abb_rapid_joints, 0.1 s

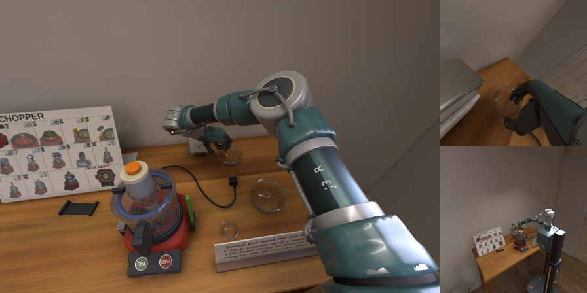R joints 104 3 -127 67 -94 98 -42, 630 -80 95, 4 -17 -98, 17 -97 18, 36, tips 14 21 124, 24 72 125, 6 72 126, -10 40 66, -22 39 59. Torso joints 686. Base. Camera 137 -14 555, 74 -11 -67, -15 -99 0
MoveAbsJ [104.4,3.1,-127.2,67.2,-93.8,98.3,-42.1], vmax, fine, tool0;
g_MoveTo 36.1;
Set_thumb [14.5,21.0,124.1];
Set_index [24.0,72.1,125.2];
Set_middle [6.0,72.0,125.6];
Set_ring [-10.2,40.0,65.9];
Set_little [-21.7,39.2,59.3];
Set_torso [686.3];
Set_base [0.0,0.0,0.0];

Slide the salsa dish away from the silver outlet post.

MoveAbsJ [101.1,3.8,-125.1,67.0,-97.1,98.9,-41.1], vmax, fine, tool0;
g_MoveTo 36.4;
Set_thumb [14.6,21.0,124.1];
Set_ring [-10.3,40.1,65.5];
Set_little [-21.5,39.2,59.3];
Set_base [-0.1,-0.1,0.0];
